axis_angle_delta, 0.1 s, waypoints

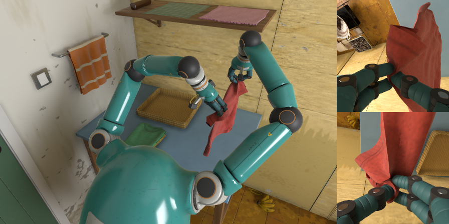R 563 -162 1216, 40 18 -90, -25 96 8, 0, tips 0 -5 142, 12 7 144, -12 6 144. L 338 -158 1190, 35 -39 -85, 47 86 -20, 0, tips 0 6 143, 12 -7 145, -12 -7 145. Base. Camera -355 -358 1718, 68 42 -60, 50 -87 -4

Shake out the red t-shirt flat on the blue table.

right position: -1.1 -4.1 -1.0; rotation: 0.21 0.80 -0.56 2.5; thumb: 0.0 2.4 -1.6; index: 0.0 -2.0 -1.0; middle: 0.0 -1.9 -1.0
left position: -1.1 -4.1 -2.0; rotation: -0.43 0.38 -0.82 1.6; thumb: 0.0 -2.5 -1.7; index: 0.0 2.1 -1.1; middle: 0.0 2.1 -1.2
base: 0.0 0.0 0.0
